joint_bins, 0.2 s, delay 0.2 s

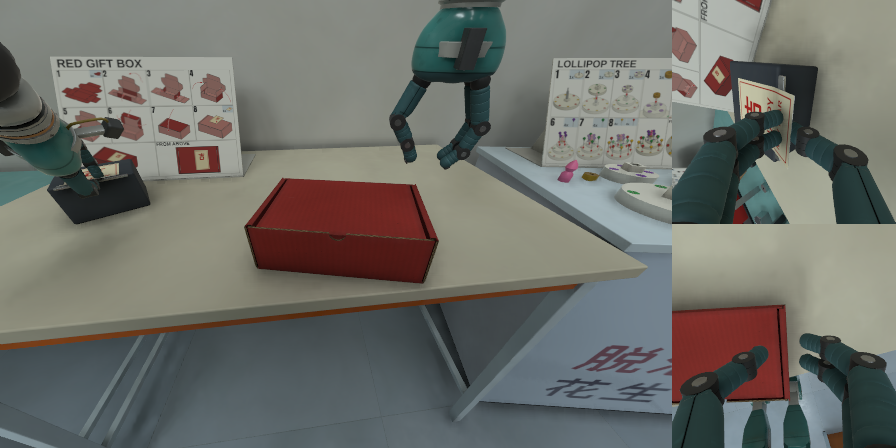R joints 113 51 -105 95 -78 64 -20, 511 -131 146, 11 -1 -99, -12 -99 -1, 30, tips 0 -24 146, 12 23 146, -12 23 147. L joints 50 69 -49 104 -151 79 -90, 560 428 86, 55 44 -71, -55 -45 -70, 0, tips 0 8 144, 12 -9 147, -12 -9 147. Torso joints 474. Base. Head 0 35. Camera 196 0 244, 82 0 -57, 0 -100 0

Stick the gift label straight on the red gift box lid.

129 129 128 128 128 128 128 61 128 128 128 128 128 128 128 128 128 129 129 135 129 132 132 122 0 128 128 128 128 128 128 128 128 128 127 128 128 128 128 128
